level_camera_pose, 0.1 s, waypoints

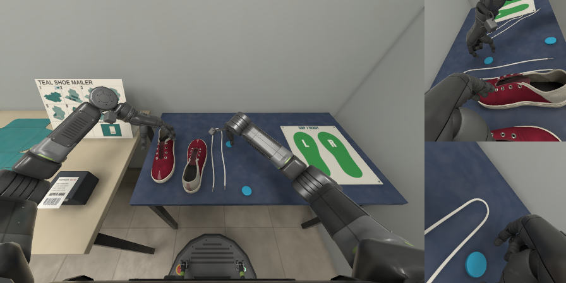R 94 549 498, 14 99 2, -17 0 99, 38, tips 15 10 124, 15 83 125, 7 43 75, -10 40 66, -21 39 60. L -212 429 368, 11 97 -23, -91 0 -42, 96, tips 15 12 123, 21 -106 124, 4 -106 125, -13 -107 122, -28 -104 102. Base. Head 0 46. Camera 604, 0 75 66, 100 0 0
R524637374514599502483500599038t500500500i500500500m500500500r500500500l500500500 L447607342511597477409500458096t500500500i500500500m500500500r500500500l500500500 B500500500 E500500

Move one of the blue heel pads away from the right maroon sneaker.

R524643375514599503482500598038r500500501 L447607342511597477410500457096 E499498
